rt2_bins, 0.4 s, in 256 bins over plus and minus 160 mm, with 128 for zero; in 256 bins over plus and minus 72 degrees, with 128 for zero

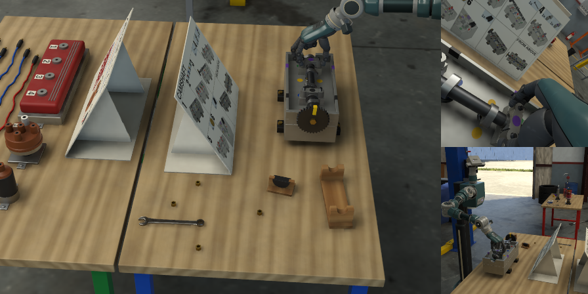R 522 -577 150, 0 0 -100, 100 -3 0, 55, tips 16 11 125, 23 76 126, 6 85 125, -10 43 56, -22 42 51. Base. Camera 677 1234 1308, 5 -77 -64, -100 -7 0

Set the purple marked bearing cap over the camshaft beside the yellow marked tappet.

0 128 128 125 128 128 128 148 128 125 128 128 129 128 128 130 128 128 128 128 128 128 128 128 128 128
